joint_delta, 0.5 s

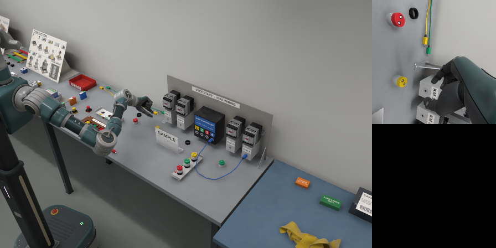R joints 9 59 -9 108 25 -64 -17, 537 -448 128, 19 -68 -71, 90 40 -15, 18, tips 15 24 124, 15 70 125, 7 44 74, -10 41 66, -21 39 59. Torso joints 723. Base. Camera -807 -1310 1255, 72 34 -61, 42 -91 -2

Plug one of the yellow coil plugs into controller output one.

R664261383302206430648500t500500500i500500500r500500500l501500500 B500500500
